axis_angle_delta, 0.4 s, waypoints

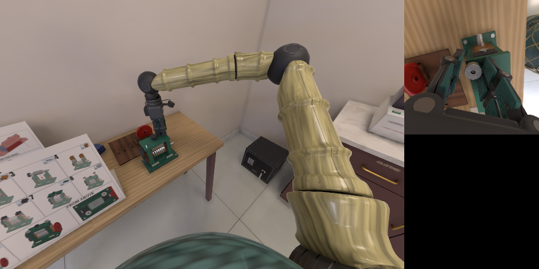R 696 62 941, -1 1 -100, -100 3 1, 34. Camera 133 -20 1360, 74 -17 -65, -23 -97 0

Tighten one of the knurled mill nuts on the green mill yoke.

position: 0.0 0.1 2.5; rotation: 0.02 0.00 1.00 20.4; gripper: 4.2
